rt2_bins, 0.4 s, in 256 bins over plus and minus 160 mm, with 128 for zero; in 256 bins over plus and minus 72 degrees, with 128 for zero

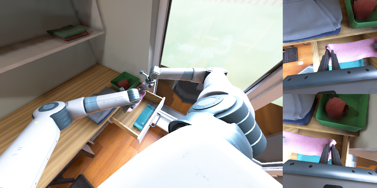R 564 -395 854, 36 20 -91, 34 -94 -7, 11. L 498 -196 855, 40 6 -91, 29 -96 6, 10. Base. Head -38 50. Camera 116 -52 1493, 51 -39 -77, -61 -79 0

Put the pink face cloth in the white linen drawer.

0 128 128 86 128 128 128 242 129 128 86 128 128 128 244 128 128 128 128 128
